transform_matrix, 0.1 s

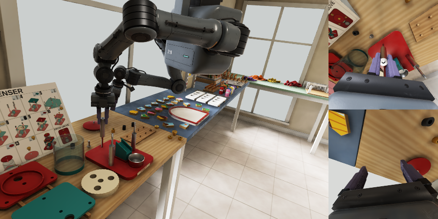R 256 -368 98, 10 -13 -99, 42 90 -8, 94. L 410 -39 154, 0 0 -100, -97 25 0, 20. Base. Camera 632 794 550, -51 -79 -35, -86 50 12
right matrix: -0.903 0.420 0.097 0.256 0.407 0.904 -0.130 -0.368 -0.142 -0.078 -0.987 0.098; gripper: 0.094
left matrix: -0.249 -0.968 -0.002 0.410 -0.968 0.249 0.002 -0.039 -0.001 0.003 -1.000 0.154; gripper: 0.020
base: 0.000 0.000 0.000

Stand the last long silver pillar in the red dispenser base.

left matrix: -0.250 -0.968 -0.002 0.410 -0.968 0.250 0.002 -0.039 -0.001 0.002 -1.000 0.151; gripper: 0.010
